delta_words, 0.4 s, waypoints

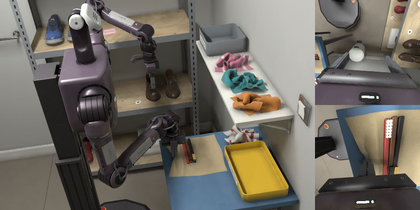R -28 1187 1299, 1 100 0, 100 -1 10, 2. L -123 1026 1715, 0 100 0, -12 0 99, 110. Base. Camera 1207, -5 57 82, 100 9 0

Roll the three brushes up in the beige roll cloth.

R right 17 up 26 away 2 tipaway 0 close 2 L right 0 B500500500
